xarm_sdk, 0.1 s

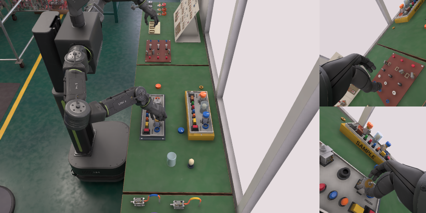R 442 -317 62, -2 0 -100, 100 -5 -2, 27, tips 12 18 105, 20 58 106, 5 58 104, -9 34 52, -18 34 47. L 393 359 191, 0 0 -100, -97 26 0, 36, tips 13 -15 105, 20 -64 106, 6 -64 105, -9 -34 55, -18 -33 50. Base. Camera 451 -1185 1090, 0 68 -74, 100 1 1
right.set_servo_cartesian([442.4, -316.8, 62.4, -179.0, 0.2, 87.4])
right.set_gripper_position(281)
right.move_thumb(11.6, 18.3, 104.6)
right.move_index(20.4, 57.6, 106.1)
right.move_middle(4.9, 57.5, 104.3)
right.move_ring(-8.6, 34.2, 51.7)
right.move_little(-18.0, 33.8, 47.0)
left.set_servo_cartesian([393.0, 358.8, 190.7, 180.0, 0.0, -105.0])
left.set_gripper_position(383)
left.move_thumb(12.9, -14.8, 104.6)
left.move_index(19.7, -63.9, 105.7)
left.move_middle(5.7, -63.7, 104.9)
left.move_ring(-8.6, -34.0, 55.2)
left.move_little(-18.0, -33.0, 50.0)
base.move(0.0, 0.0, 0.0)

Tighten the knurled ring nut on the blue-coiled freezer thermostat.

right.set_servo_cartesian([444.3, -317.8, 65.0, -180.1, -0.1, 118.4])
right.set_gripper_position(331)
right.move_thumb(12.7, 17.5, 104.6)
right.move_index(20.4, 62.0, 106.1)
right.move_middle(4.9, 60.5, 105.4)
right.move_ring(-8.6, 34.3, 53.6)
right.move_little(-18.0, 33.8, 48.0)
left.set_servo_cartesian([392.8, 358.5, 191.0, 180.0, 0.0, -105.0])
left.set_gripper_position(386)
left.move_thumb(12.2, -14.2, 104.6)
left.move_ring(-8.6, -34.3, 55.2)
left.move_little(-17.8, -33.1, 50.1)
base.move(0.0, -0.1, 0.0)
